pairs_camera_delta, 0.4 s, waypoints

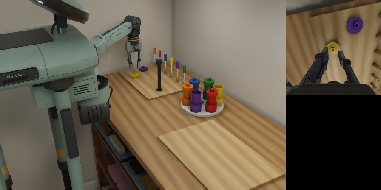R -46 -163 1802, 4 89 45, 96 -15 22, 30. Base. Camera 747, -3 -89 -45

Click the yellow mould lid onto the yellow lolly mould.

position x=+1 y=+33 z=+17 | base forward=+0 left=+0 turn_left=+0.0
